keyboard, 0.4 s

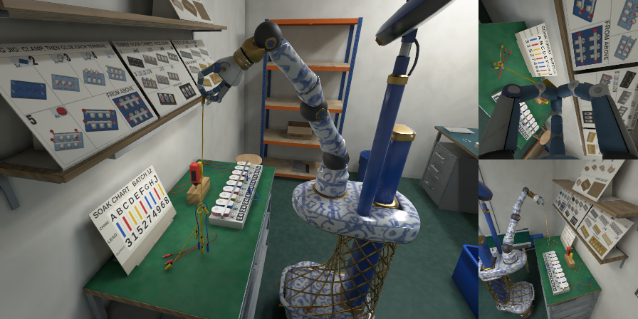R -110 161 797, -74 65 18, -30 -55 78, 1, tips 0 -9 130, 8 1 134, -9 1 134. Base. Camera 837, 0 43 90, 100 0 0

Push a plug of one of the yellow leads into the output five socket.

> d1 r1 x1
